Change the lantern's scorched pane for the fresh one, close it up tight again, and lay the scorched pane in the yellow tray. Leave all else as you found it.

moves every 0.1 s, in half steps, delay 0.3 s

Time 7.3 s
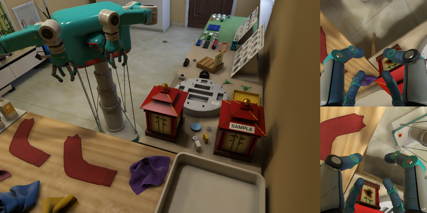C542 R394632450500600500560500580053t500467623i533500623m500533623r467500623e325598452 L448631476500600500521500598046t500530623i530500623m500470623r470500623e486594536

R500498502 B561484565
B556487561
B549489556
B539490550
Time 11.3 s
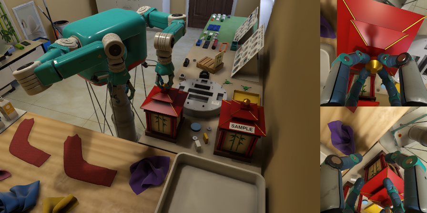C542 R459632415500600500536500593053t500467623i533500623m500533623r467500623e392597398 L503645449500600501430500571022t500518622i517500622m500482622r482500622e520600519

L496494502498382500500
L496494500500382500500
L496494500500384502500t500486493i481500490m500520489r520500489e498500500
L496494500498384500500t500484491i478500487m500523486r523500486
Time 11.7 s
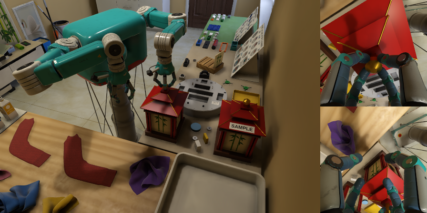C542 R459632415500600500536500593053t500467623i533500623m500533623r467500623e392597398 L503645449500600500400500492022t500518622i517500622m500482622r482500622e520599519

L496494500498384500500t500482490i476500485m500526484r526500484
R498498502 L496494500498384500500t500481489i474500484m500527483r527500483
L496494500500384500500
L498494500500384500500
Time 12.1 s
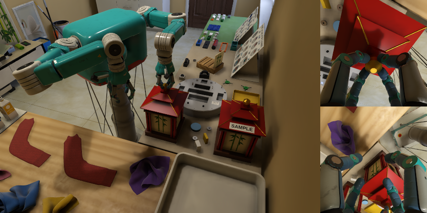C542 R459632415500600500536500593053t500467623i533500623m500533623r467500623e392597398 L503645449500600500443500418022t500517622i517500622m500482622r482500622e520599519

L498494500498382500500e502502502
L496494500498384500500
L498494500500384500500
L498494500500382500500
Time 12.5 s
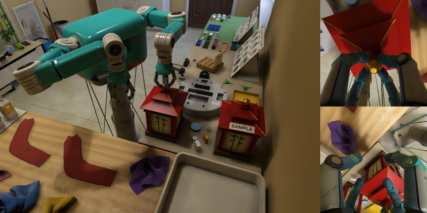C542 R459632415500600500536500593053t500467623i533500623m500533623r467500623e392597398 L503645449500600500526500403022t500517622i517500622m500482622r482500622e520598519

L498492500498382500500
L498492500498384500500
L498494500500384500500
L498494500500384500500
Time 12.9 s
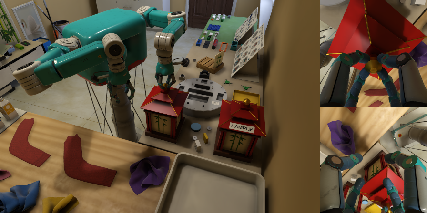C542 R459632415500600500536500593053t500467623i533500623m500533623r467500623e392598398 L503645449500600500591500458022t500517622i517500622m500482622r482500622e520598520

L498492500498384500500
L498492500498390500500
L498494500500432500500
L498494500500474500500
